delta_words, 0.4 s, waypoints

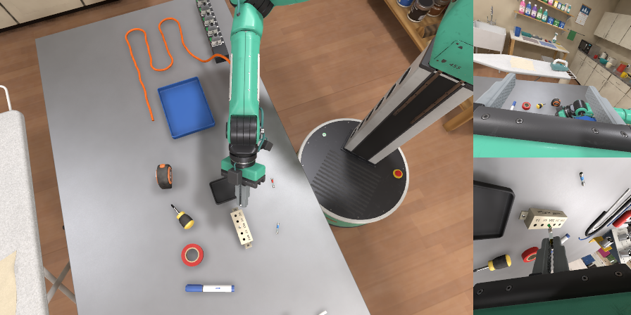R 5 786 152, -1 72 -69, 81 -40 -43, 5. L 317 355 23, -100 7 4, 3 -17 99, 110. Camera 1702, -1 94 34, 100 1 0

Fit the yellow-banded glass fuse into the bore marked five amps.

R left 8 down 10 near 22 tipnear 6 ccw 7 tipleft 15 close 1 L right 0 tipaway 0
